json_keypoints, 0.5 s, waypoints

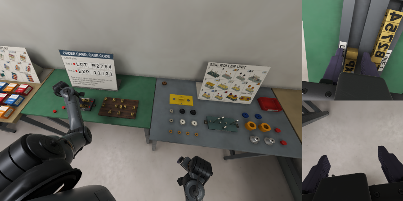R 350 -100 922, 0 0 -100, 0 -100 0, 94. L 158 745 905, 0 0 -100, 81 58 0, 37. Base. Head 42 59. Camera 211 46 1666, 39 35 -85, 67 -74 0
{"right": {"points": [349.9, -99.9, 1041.9, 349.9, -42.9, 921.9, 349.8, -156.9, 921.9]}, "left": {"points": [158.1, 745.5, 1025.1, 181.6, 761.8, 905.1, 135.3, 728.8, 905.0]}, "base": [0.0, 0.0, 0.000], "head": [0.734, 1.021]}

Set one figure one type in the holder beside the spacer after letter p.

{"right": {"points": [349.8, -100.3, 1042.0, 349.8, -43.3, 922.0, 349.8, -157.3, 922.0]}, "left": {"points": [284.2, 602.4, 1041.8, 307.6, 619.3, 921.9, 262.0, 585.5, 921.7]}, "base": [-0.1, -0.1, 0.000], "head": [0.731, 1.022]}
